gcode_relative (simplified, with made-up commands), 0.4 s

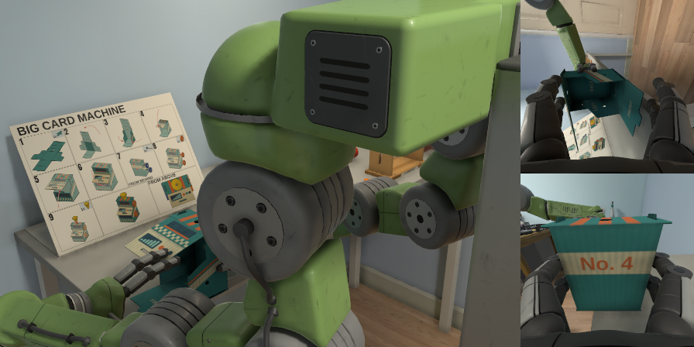R 555 -61 879, 0 100 -4, 100 0 0, 105, tips 18 -62 148, 18 60 147, -18 60 147, -18 -60 147. L 497 82 863, -2 -96 -28, 1 28 -96, 126, tips 18 74 147, 18 -74 147, -18 -75 146, -18 74 146. Base. Camera -232 519 1426, 67 -64 -37, -70 -72 -3

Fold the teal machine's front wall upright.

T1 G91 G1 X-0.3 Y-0.4 Z0.1 A0.0 B0.0 C0.0 S90.2
T2 G91 G1 X-0.8 Y-20.9 Z18.7 A-1.5 B0.0 C0.0 S126.1
